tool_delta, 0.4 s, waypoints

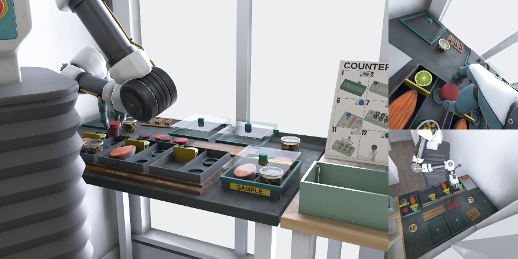R -252 344 1245, 0 100 0, 45 0 89, 40, tips 15 18 124, 24 73 125, 6 73 125, -10 42 56, -22 42 51. Base. Camera 439, -1 28 96, 100 2 0

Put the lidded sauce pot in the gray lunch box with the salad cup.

R501500504500500500485t502514498i499494499m499493498r500500500l501499501 B500500500
